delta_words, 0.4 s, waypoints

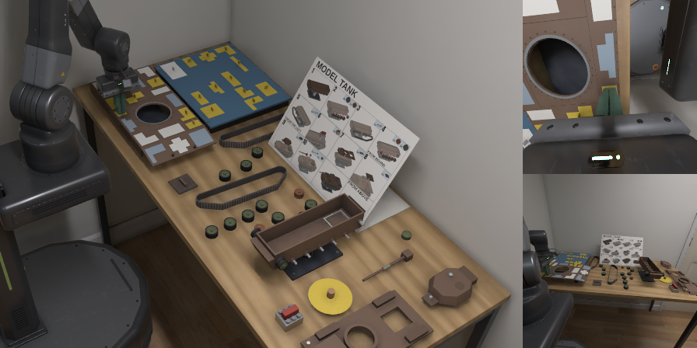R -349 1227 1584, 0 100 0, -83 0 -55, 1. Base. Camera 2102, 4 68 73, 100 -5 0

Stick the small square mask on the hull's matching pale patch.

R away 1 open 16 B500500500
